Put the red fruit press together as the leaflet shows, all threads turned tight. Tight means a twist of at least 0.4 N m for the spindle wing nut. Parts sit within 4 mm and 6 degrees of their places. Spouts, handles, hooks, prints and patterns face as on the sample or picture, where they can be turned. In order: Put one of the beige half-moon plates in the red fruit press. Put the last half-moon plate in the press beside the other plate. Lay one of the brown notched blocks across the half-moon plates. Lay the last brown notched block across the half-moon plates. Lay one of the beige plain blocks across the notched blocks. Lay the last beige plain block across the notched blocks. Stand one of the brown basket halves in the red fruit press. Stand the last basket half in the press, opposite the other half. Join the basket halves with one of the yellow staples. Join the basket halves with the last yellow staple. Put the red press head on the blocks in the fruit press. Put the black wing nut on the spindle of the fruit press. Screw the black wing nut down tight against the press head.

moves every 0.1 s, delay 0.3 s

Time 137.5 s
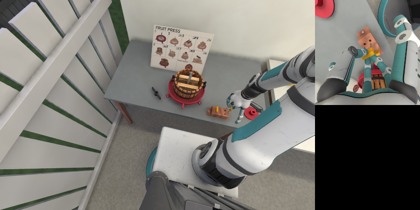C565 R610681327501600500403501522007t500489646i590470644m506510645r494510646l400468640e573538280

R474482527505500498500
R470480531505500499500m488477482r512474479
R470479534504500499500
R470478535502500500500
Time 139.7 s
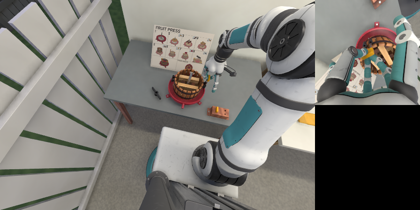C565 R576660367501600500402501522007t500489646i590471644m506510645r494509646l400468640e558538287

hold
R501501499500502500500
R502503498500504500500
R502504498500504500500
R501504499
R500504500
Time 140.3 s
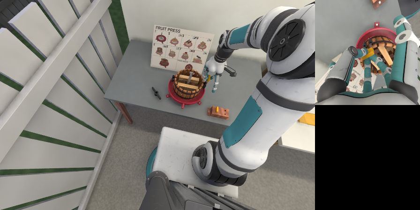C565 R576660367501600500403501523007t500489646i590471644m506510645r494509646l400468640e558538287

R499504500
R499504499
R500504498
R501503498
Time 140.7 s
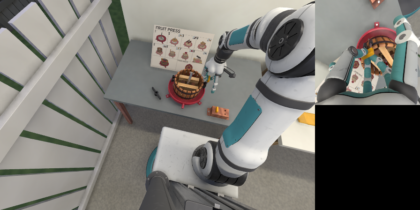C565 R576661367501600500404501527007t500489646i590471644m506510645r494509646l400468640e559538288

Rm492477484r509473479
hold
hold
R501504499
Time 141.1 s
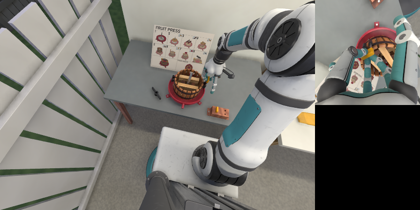C565 R576663367501600500404501526007t500489646i590471644m506510645r494509646l400468640e559538288

R501508499500499500500
R501512499
R501514499500498500500
R501513499
R501510499
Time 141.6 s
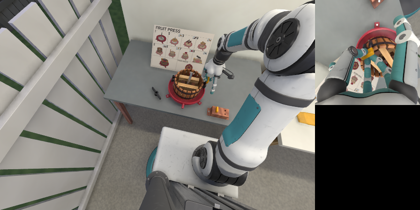C565 R576664367501600500403501526007t500489646i590471644m507510645r494509646l400468640e559539289

R500508499
R500505499
R501503499m493477485
hold
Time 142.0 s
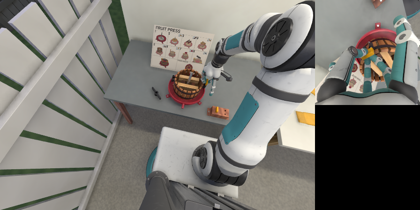C565 R576670367501600500403501524007t500489646i590471644m507510645r494509646l400468640e560541292

hold
Rr508472480
Rt500523483m495482489r510480485
Rt500509495m498494497r502492496
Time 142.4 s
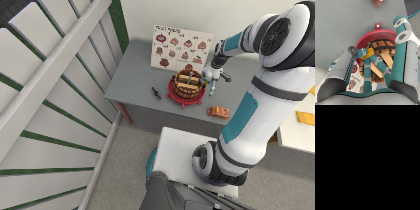C565 R576671367501600500403501524007t500489646i590471644m507510645r494509646l400468640e560541293

Rt500499500m500501500r500501500
Rm500501500
Rt500500499r499500499
Rt500500499m501500499r499500499
Rt500498499m502502499r498502499
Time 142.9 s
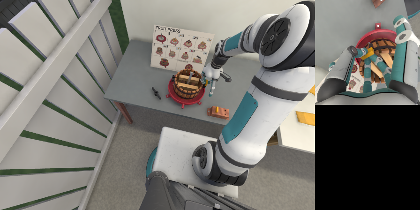C565 R576671367501600500403501524009t500487647i590471644m507510646r493510647l400468640e560541293

Rt500495500i508498496m505505500r496505500l496498497
Rt500495500i513496493m505505501r496505500l492497493
Ri513496492m503503501l492497493
R500500499t500499500i513496491r499501501l493498494
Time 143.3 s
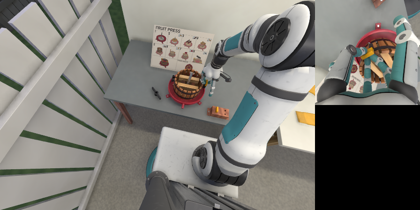C565 R576671367501600500403501524013t500485646i590471644m508512645r492512646l400468640e560541293

R500496499i511496492
R501491498
R501486498i505498496l496499497
R501484498501500500500t500498500m501502500r499502499l496498496
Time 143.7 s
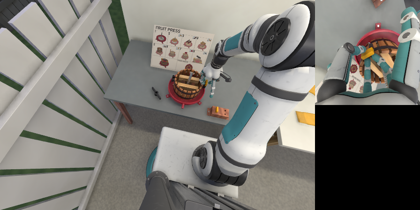C565 R576671367501600500403501524024t500480646i603466637m512516646r488516646l396466637e560541293

R504488493503500500500
R508492485505500499500r498502500l496499497
R513494476506499498500i501500499l496499496
R518496468506499498500l496499497
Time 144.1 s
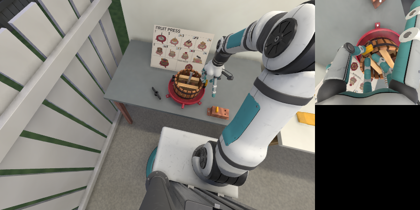C565 R576665367501600500403501524024t500480646i612463630m512516646r489516647l393465635e559539289

R521499462505500498500l496499496
R523504460503500498500l497499497
R521513462500499499500
R519522467498499500500
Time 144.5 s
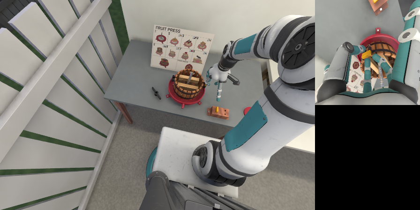C565 R581662357503600509403501523028t500478646i612464630m513518646r487518646l390465632e559534278

R516532472495500501500
R514539476494500502500
R512540481494500502500
R509536485495500501500
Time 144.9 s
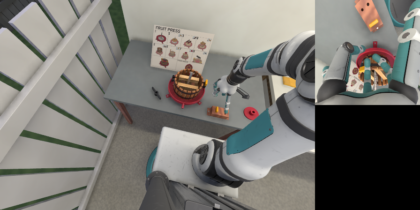C564 R590667341504599511403502522028t500478646i611464631m513518646r487518646l388464629e560532271

R506527490497500500500
R503518494498500500500
R502509496
R501503498
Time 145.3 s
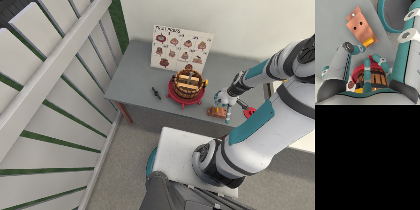C565 R595684332501600502403501522028t500478646i611464631m513518646r487518646l387464629e568537282

hold
hold
hold
hold
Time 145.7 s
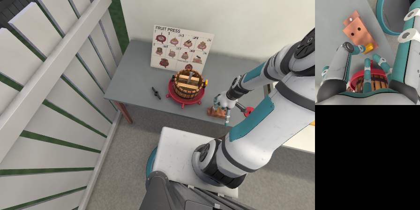C565 R596688331501600500403501522028t500478646i611464631m513518646r487518646l387464629e570539286

R500501500
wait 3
R500506499
R499511499500500501500
R500514499
R500515499
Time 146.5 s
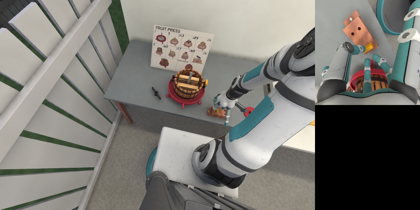C565 R596689331501600500403501522028t500478646i611464631m513518646r487518646l387464629e570539286

R500512499
R500508499
R500504499
hold
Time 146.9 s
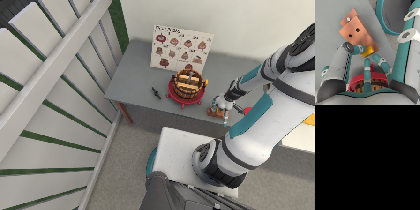C565 R596695331500600500403500522028t500478646i611464631m513518646r487518646l387464629e573542290

hold
Rt500503500m499498500r502497500
Rt500504500m498497500r503496500
Rt500505500
Rt500505500m498497500r503496500
Rt500505500m498497500r503496500
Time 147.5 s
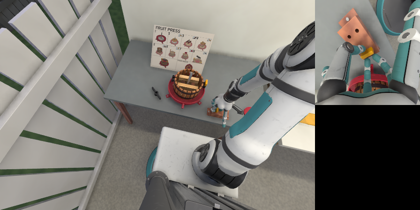C565 R596696331500600500403500522027t500479646i611464631m513518646r487518647l387464629e574543292

Rt500505500m498497500r503496500
Rt500505500m497496500r503496500
Rt500499500r501499499
Rt500501499m500499500r501498499
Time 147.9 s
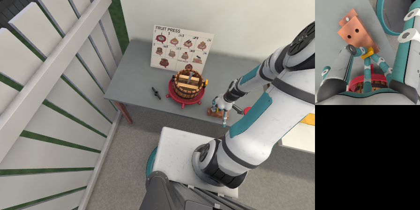C565 R596696331501600500403500522017t500485646i611464631m510514646r490513647l387464629e574543292

Rt500513492i500500499m495492494r507490493l502501502
Rt500525483i497501502m489484487r513482486l505501504
Rt500531476i495502505m485478481r516476480l506502505
R501499499i495502504l506502505
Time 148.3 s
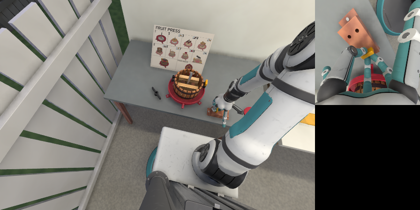C565 R596696331501600500403501522013t500486647i611464631m509512647r492511647l387464629e574543292

R501496499i496501503m487479483l506502505
R500492499i496501503l506502505
R500487499i494502504r513476480l506502504
R500482499l506502504
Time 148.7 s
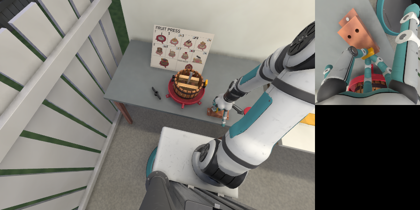C565 R596696331501600500403501522007t500489645i605466636m507511645r494510646l393465634e574543291

R500478499i497501502l507502504
R500478499i497501502l507502504
R500481499i497501502m488479483l507502504
R500487499l506502503
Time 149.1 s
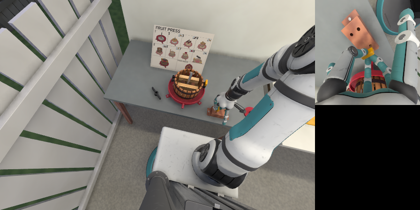C565 R596690331501600500403501522007t500489645i599468641m507511645r494510646l400468639e571540287

R500494500l505502503
Rr512475480
R501501500
hold
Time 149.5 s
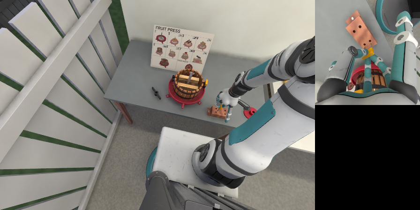C565 R596681331501600500403501522007t500489645i596469642m507510645r494510646l408470643e567536280

hold
R492494499
R483486500501500500500
R473477500502500500500
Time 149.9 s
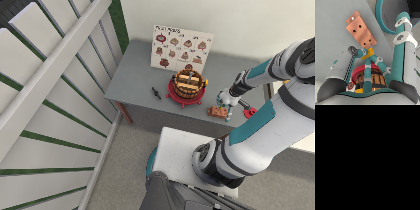C565 R596681331500600500403500522007t500489645i595469643m507510645r494510646l411471645e567536280

R466472500502500500500
R462468501502500500500m489479483r511474480
R460467501502500500500
R460468502502500500500
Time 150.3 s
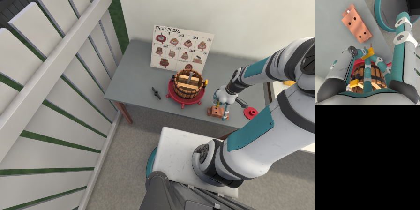C565 R587673331501600502403500522007t500489645i595469643m507510645r494510646l411471645e562533274

R460470506502500501500
R462476514502500501500
R464484523
R465493532m490478484r510474480
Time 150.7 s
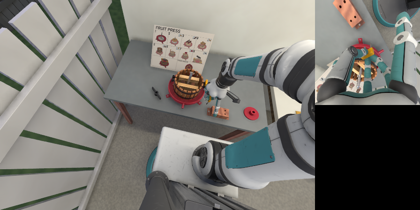C564 R569658333502600505403501522007t500489646i595469643m507510645r494510646l411471645e553530258

R466499539
R467501542
R467501542
R467501541
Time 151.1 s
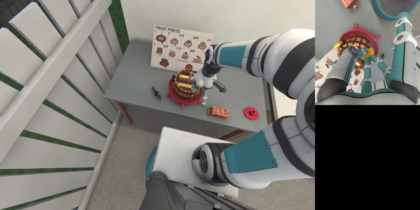C564 R553652345502600506403501523007t500489646i595469643m507510645r494510646l411471645e551530258

R467501541
R468502539
R471504536500500501500
R477509529499500501500
